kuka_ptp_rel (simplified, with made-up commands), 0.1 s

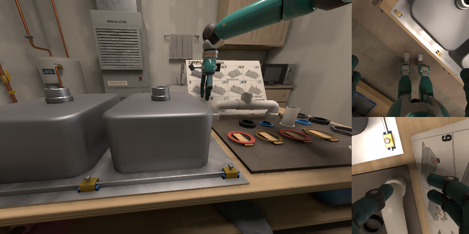R joints 81 96 -77 81 -76 81 -128, 449 -546 105, 1 1 -100, 65 -76 0, 44, tips 0 -31 145, 12 29 147, -12 30 147. L joints 122 46 -66 77 -68 110 -26, 468 72 349, 0 0 -100, 0 -100 0, 126, tips 0 75 145, 12 -74 147, -12 -74 147. Torso joints 467. Base. Head -46 20. Camera 172 -67 197, 65 -67 -34, -72 -70 0

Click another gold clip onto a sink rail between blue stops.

R: PTP_REL {A1 -0.55, A2 1.39, A3 0.16, A4 -2.92, A5 0.88, A6 1.13, A7 1.61}
R: GRIP(44.5)
